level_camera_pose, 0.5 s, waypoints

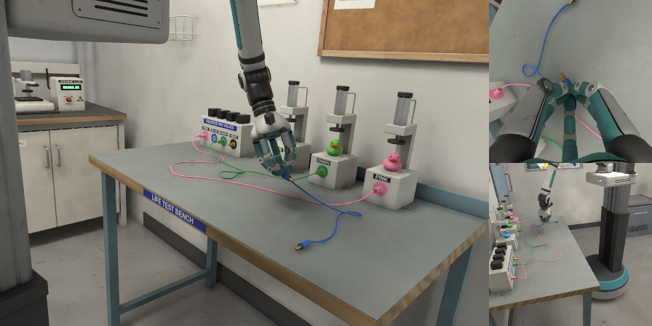R 114 254 875, 34 87 -35, -48 48 73, 9, tips 0 -11 145, 9 -2 145, 9 9 146, -9 9 146, -11 -4 145. Base. Camera 358, 2 27 96, 100 -7 0
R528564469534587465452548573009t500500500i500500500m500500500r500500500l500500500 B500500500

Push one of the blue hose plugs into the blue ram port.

R524564493549586490420550534000t500502499i497500498m496498498r504497498l503501499
